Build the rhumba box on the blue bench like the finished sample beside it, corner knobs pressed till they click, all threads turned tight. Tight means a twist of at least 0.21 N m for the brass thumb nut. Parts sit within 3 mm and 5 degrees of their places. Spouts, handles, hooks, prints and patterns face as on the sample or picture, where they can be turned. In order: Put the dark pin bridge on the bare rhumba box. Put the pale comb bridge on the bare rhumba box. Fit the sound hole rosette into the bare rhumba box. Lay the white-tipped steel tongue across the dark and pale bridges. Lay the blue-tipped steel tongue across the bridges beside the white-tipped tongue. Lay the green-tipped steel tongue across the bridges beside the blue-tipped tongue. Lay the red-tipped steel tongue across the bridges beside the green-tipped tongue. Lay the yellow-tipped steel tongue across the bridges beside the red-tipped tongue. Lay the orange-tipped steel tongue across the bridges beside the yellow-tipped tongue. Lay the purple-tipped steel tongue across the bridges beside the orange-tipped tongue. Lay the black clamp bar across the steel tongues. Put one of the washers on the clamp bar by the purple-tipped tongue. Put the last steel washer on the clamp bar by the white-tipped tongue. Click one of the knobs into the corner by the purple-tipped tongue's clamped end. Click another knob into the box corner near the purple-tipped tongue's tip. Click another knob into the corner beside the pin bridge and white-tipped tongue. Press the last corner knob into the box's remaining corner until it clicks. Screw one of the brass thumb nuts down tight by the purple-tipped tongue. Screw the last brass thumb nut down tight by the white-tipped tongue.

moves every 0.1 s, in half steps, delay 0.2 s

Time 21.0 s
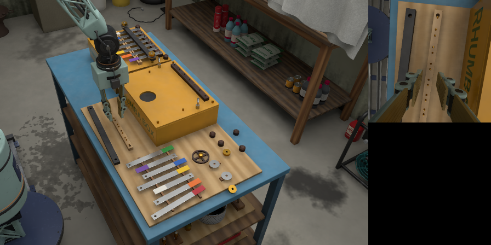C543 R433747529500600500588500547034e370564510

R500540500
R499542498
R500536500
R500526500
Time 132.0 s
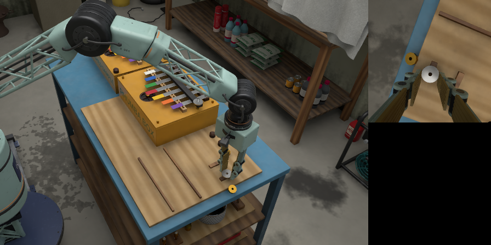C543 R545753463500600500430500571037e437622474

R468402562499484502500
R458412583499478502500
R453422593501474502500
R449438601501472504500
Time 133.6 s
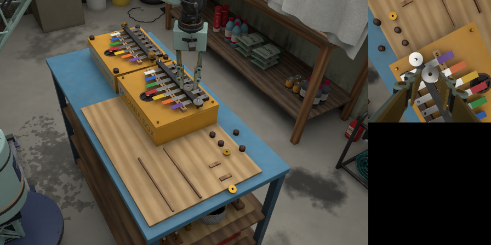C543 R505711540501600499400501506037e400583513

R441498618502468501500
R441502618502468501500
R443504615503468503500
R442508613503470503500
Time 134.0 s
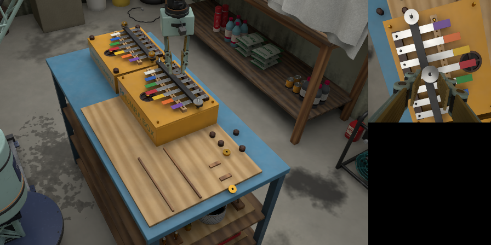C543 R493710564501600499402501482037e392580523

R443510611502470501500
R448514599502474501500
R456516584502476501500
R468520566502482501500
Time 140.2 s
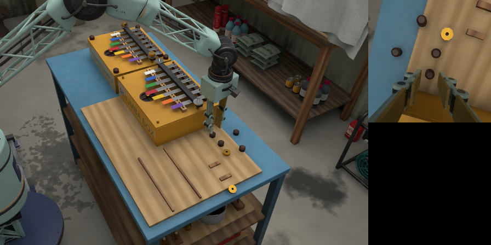C543 R534748516500600500424500435039e429610504

hold
R500512500
R502524499
R502538499
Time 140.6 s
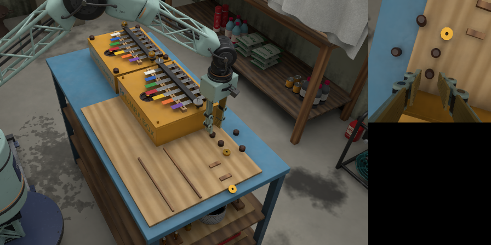C543 R534748516500600500424500435039e429610504

R500540500
R500534500
R500524500
R500512500
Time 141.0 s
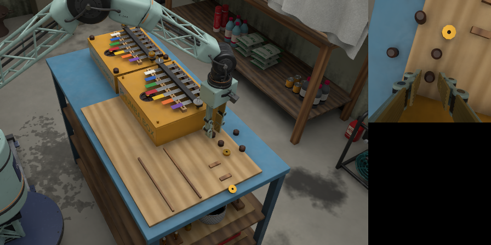C543 R534755516500600500424499435039e431613504

hold
hold
R500500500500500500477
hold
hold
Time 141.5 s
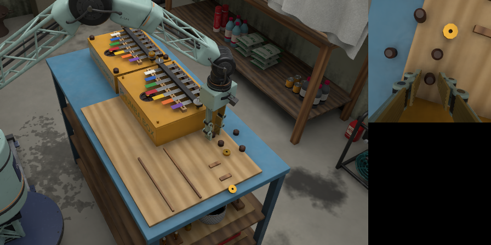C543 R534757516500600500424500435039e432614504

hold
hold
hold
R500498500
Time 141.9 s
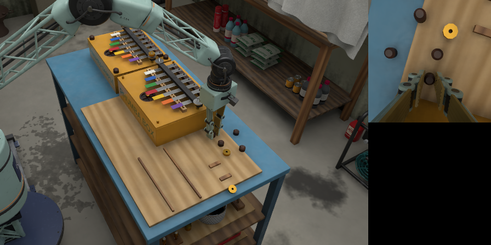C543 R534757516500600500424500435024e432614504

R500486500500500500490
R500470500
R498446501
R499426502
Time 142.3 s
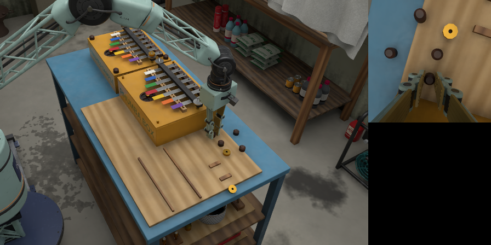C543 R534757516500600500424500435023e432614504

R500404506
R500396515
R499402538
R497416561
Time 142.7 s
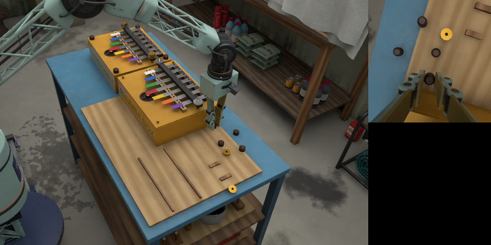C543 R534742516501600500424500435023e427608504

R497444574
R497466574
R501492565
R498508551
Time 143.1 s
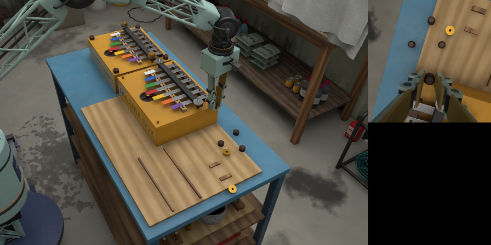C543 R533725526500600499424500435023e422603509

R500516529
R500514513
R501510504
hold
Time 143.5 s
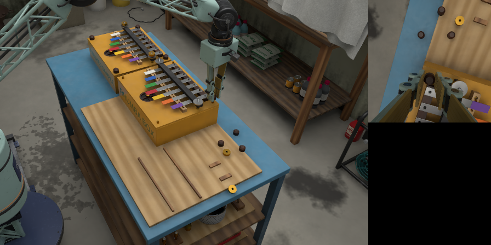C543 R533725537500600499424499435023e423605515

hold
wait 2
R499504498
R499508498
R500512500
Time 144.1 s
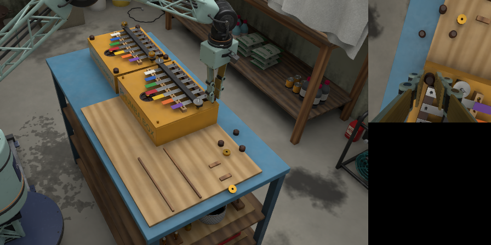C543 R533726537500600500424500435023e423605515

R500514500
R500516500
R500518500
R500520500
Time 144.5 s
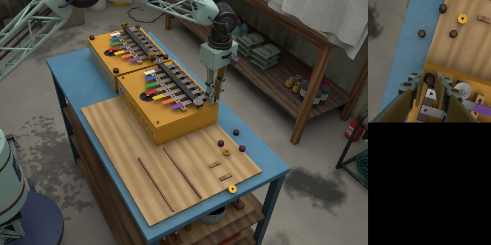C543 R533728537500600500424500435023e424606515

R500524500
R500530500
R500536500
hold
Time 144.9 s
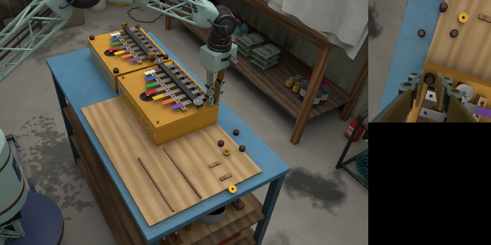C543 R533730537500600500424500435023e424606515

R500536500
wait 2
R500524500
R500514500
R500504500
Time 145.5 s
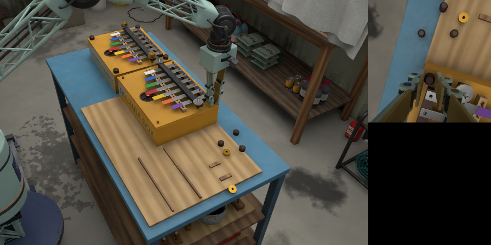C543 R533731537500600500424500435023e424607515

R500496500
R500494500
hold
hold
R500494500500500500511
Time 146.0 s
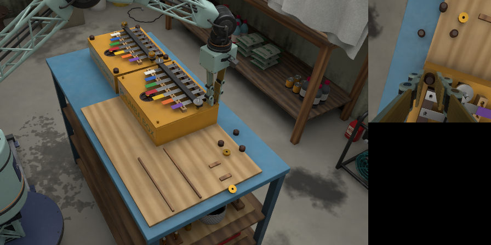C543 R533731537500600500424500435023e424606515

hold
hold
hold
R500494500
R500478500
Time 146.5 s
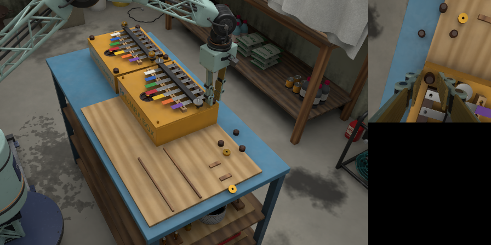C543 R533729537500600500424500435034e424606515

R507460496500502500500
R522456489500504500500
R543472477500508500500
R564508464501512502500
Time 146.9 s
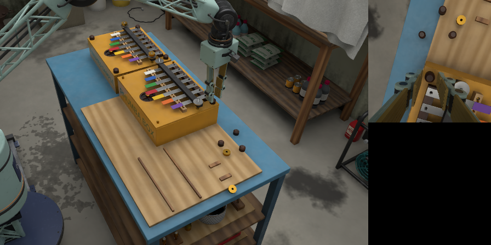C543 R534724537500600500423500436034e423605514

R579546456501516502505
R584576454500516500500
R575588459501514498500
R561592467501512496500
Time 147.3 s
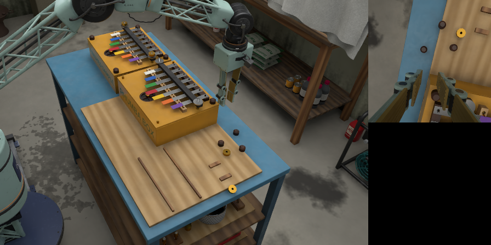C543 R545725531499600500419499441035e432615511

R541584477499508496500
R527570486499504496500
R516554491499502496500
R507536496
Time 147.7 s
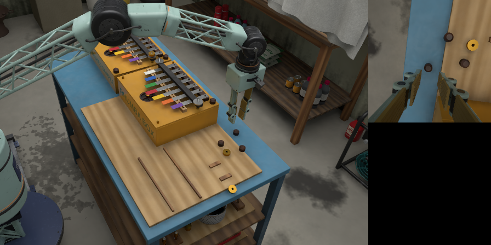C543 R558744524499600500414499449039e444634508

R502520499
hold
hold
hold
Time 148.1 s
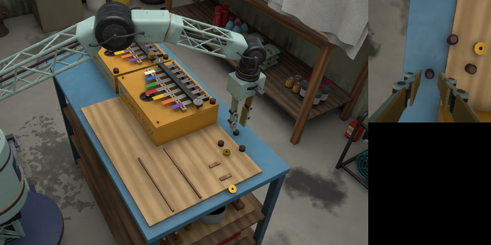C543 R559751523500600500414500449039e446638508

hold
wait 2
R498500501
hold
hold
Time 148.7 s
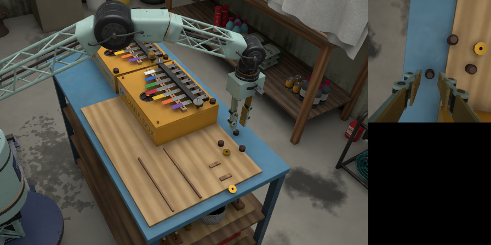C543 R559751523500600500414500449039e446637508

hold
R500512500
R500526500
R500540500
R500540500
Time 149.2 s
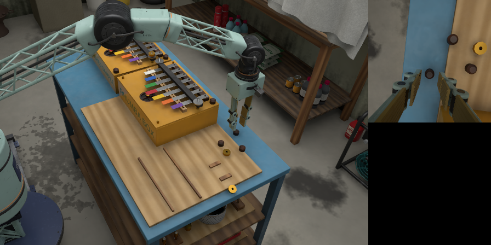C543 R559751523500600500414500449039e446637508

R502532499
R500524500
R500514500
R500506500500500500477
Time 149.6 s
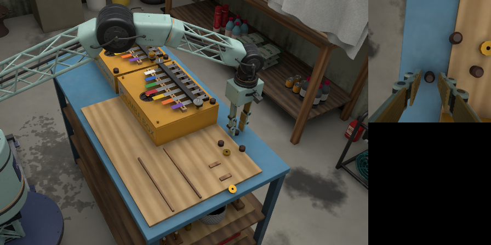C543 R559758523500600500414500449039e447640508

hold
hold
hold
hold
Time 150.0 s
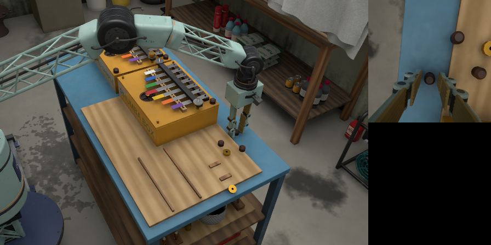C543 R559761523500600500414500449034e448641508

hold
R500496500
R500484500500500500490
R498464501
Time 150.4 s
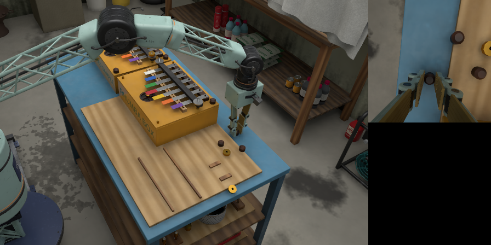C543 R559760523500600500414500449024e448641508

R493438498
R486418496
R471398492
R452392492
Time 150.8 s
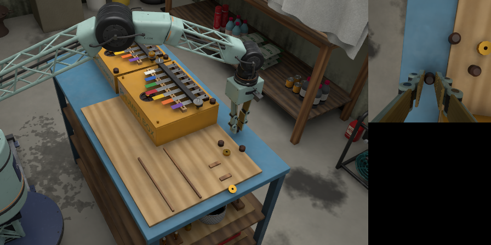C543 R559754523500600500414500449023e446637508

R429394486
R413408482
R398428478
R387442478
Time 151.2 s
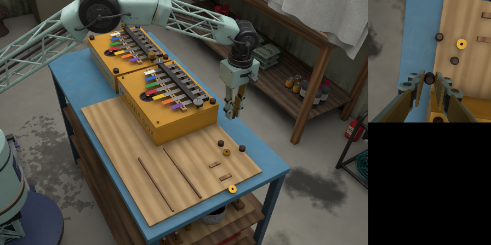C543 R552735521502600500414501449023e435619506

R380456475
R377466474
R375480473
R373490473
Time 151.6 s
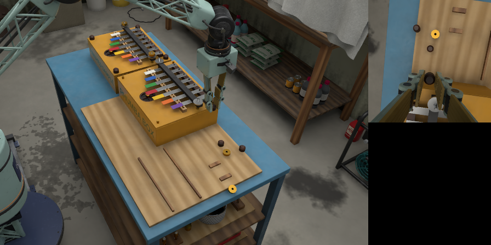C543 R528720516503600500414502449023e415595503

R373502473
R377510474
R391518476
R408522479
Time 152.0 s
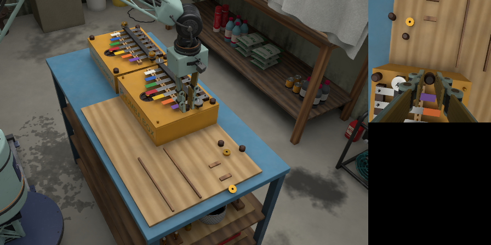C543 R502718510503600500414502449023e396578499

R428528484
R447530489
R469526495
R485520498
